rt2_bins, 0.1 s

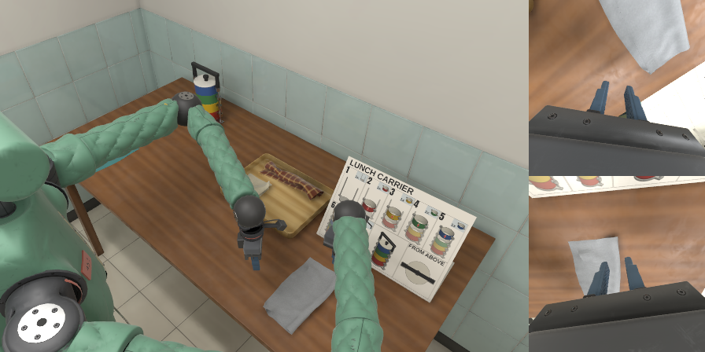R 812 -180 891, 2 -1 -100, 52 -85 2, 29. L 588 -60 889, 3 -10 -99, -48 -87 7, 29. Base. Camera 277 -745 1931, 33 66 -68, 89 -45 -1

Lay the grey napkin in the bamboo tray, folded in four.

0 128 127 128 129 129 135 188 129 130 128 129 128 125 188 128 128 128
